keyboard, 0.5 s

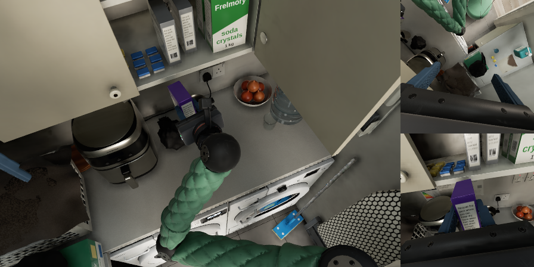R -80 569 427, -42 31 85, 89 -4 46, 39. L -284 296 70, 0 100 0, -39 0 -92, 110. Camera 2088, -6 86 51, 100 7 0

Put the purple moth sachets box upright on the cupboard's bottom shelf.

R> d78 r81 w37 i7 e4 j5 x4 L> w1
